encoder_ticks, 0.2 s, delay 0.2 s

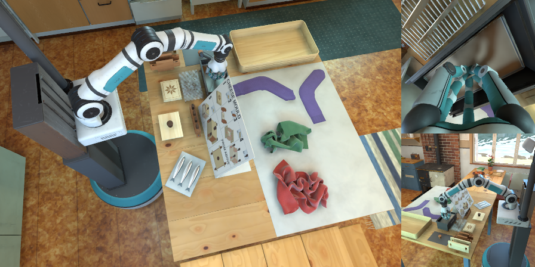R joints -11 55 68 2 64 18, 692 133 79, -12 2 -99, 98 -15 -12, 13, tips 0 -10 145, 9 -2 147, 8 15 147, -8 15 147, -7 -1 150. Torso joints 678. Base. Camera 335 -633 1252, 14 36 -92, 95 -32 2
1924,2672,2822,2076,2772,2257,13,0,-10,145,9,-2,147,8,15,147,-8,15,147,-7,-1,150,678,0,0,2048

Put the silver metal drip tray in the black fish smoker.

1922,2700,2809,2071,2761,2260,0,0,-8,144,5,2,144,5,8,144,-6,8,144,-4,4,147,678,0,0,2048
